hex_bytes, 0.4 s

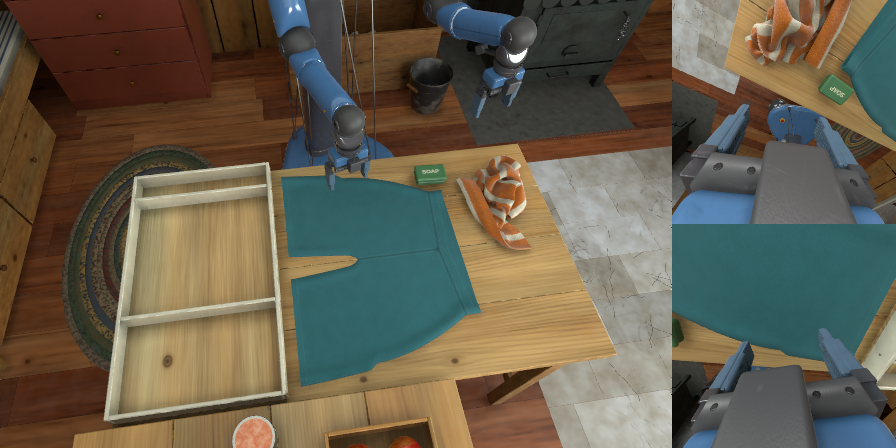R 29 998 776, 0 100 0, -91 0 -42, 94. L 427 874 930, 0 100 0, -91 0 -42, 94. Base. Camera 1107, 0 85 53, 100 0 0

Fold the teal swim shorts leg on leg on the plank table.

800800800800800800000800800800800800800000B017087BA
